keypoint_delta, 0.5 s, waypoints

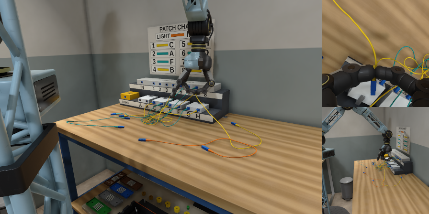R 144 191 845, -5 100 -4, -99 -5 12, 0, tips 0 -12 158, 30 99 175, 0 8 160, -30 98 175. Base. Camera 347, -1 28 96, 100 4 0

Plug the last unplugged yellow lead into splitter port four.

R388487590489499489492498502t500517489i500498501m500473480r500498501 B500500500
